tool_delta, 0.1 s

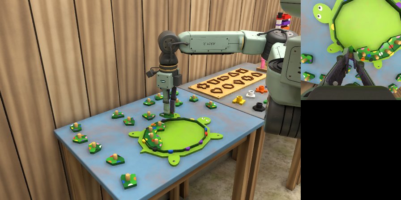R 54 423 858, 0 100 1, -49 0 -87, 10. Base. Camera 497, -1 41 91, 100 3 0

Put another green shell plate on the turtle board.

R504501513499501505497 B500500500
